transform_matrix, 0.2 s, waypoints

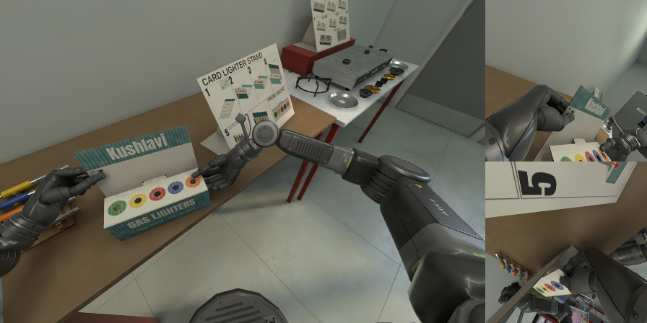R 461 31 81, -23 97 1, 9 3 -100, 0, tips 15 43 124, 20 54 125, 4 53 125, -13 51 121, -28 49 108. L 460 247 136, 26 -96 -8, -94 -23 -24, 0, tips 20 -44 124, 26 -57 128, 4 -49 123, -10 -43 56, -22 -42 51. Base. Camera 137 -18 491, 64 -16 -75, -21 -98 3
right matrix: 0.969 0.088 -0.229 0.461 0.227 0.030 0.973 0.031 0.092 -0.996 0.010 0.081; gripper: 0.000; thumb: 0.015 0.043 0.124; index: 0.020 0.054 0.125; middle: 0.004 0.053 0.125; ring: -0.013 0.051 0.121; little: -0.028 0.049 0.108
left matrix: -0.214 -0.942 0.258 0.460 -0.133 -0.233 -0.963 0.247 0.968 -0.241 -0.076 0.136; gripper: 0.000; thumb: 0.020 -0.044 0.124; index: 0.026 -0.057 0.128; middle: 0.004 -0.049 0.123; ring: -0.010 -0.043 0.056; little: -0.022 -0.042 0.051
base: 0.000 0.000 0.000

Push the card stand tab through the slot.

right matrix: 0.969 0.085 -0.230 0.461 0.228 0.030 0.973 0.031 0.090 -0.996 0.009 0.082; thumb: 0.014 0.077 0.105; index: 0.019 0.031 0.114; middle: 0.005 0.046 0.122; ring: -0.012 0.046 0.118; little: -0.028 0.048 0.108
left matrix: -0.312 -0.914 0.260 0.446 -0.162 -0.219 -0.962 0.243 0.936 -0.342 -0.079 0.132; thumb: 0.009 -0.079 0.102; index: 0.017 -0.029 0.115; middle: 0.005 -0.038 0.117; ring: -0.011 -0.043 0.056; little: -0.021 -0.042 0.051
